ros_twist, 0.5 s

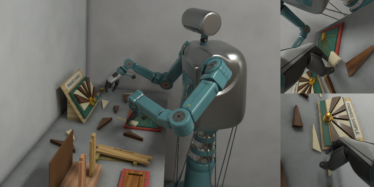R 538 -428 834, 17 -29 -94, 86 51 0, 21, tips 15 22 125, 15 71 125, 6 44 75. L 441 39 831, 42 -30 -86, 58 81 0, 14, tips 15 -26 124, 15 -66 125, 7 -45 63. Base. Camera 604 1552 1529, -13 -93 -34, -99 11 7

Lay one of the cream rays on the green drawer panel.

right_twist: {linear: {x: 0.100, y: -0.105, z: 0.000}, angular: {x: 0.07, y: 0.02, z: -0.73}}
right_gripper: {position: 0.020}
right_thumb: {thumb_x: 0.000, thumb_y: 0.000, thumb_z: 0.000}
right_index: {index_x: 0.000, index_y: 0.000, index_z: 0.000}
right_middle: {middle_x: 0.000, middle_y: 0.000, middle_z: 0.000}
left_twist: {linear: {x: -0.062, y: -0.039, z: 0.000}, angular: {x: 0.00, y: 0.01, z: -0.74}}
left_gripper: {position: 0.000}
left_thumb: {thumb_x: 0.000, thumb_y: 0.000, thumb_z: 0.000}
left_index: {index_x: 0.000, index_y: 0.000, index_z: 0.000}
left_middle: {middle_x: 0.000, middle_y: 0.000, middle_z: 0.000}
cmd_vel: {linear: {x: 0.000, y: 0.000}, angular: {z: 0.000}}
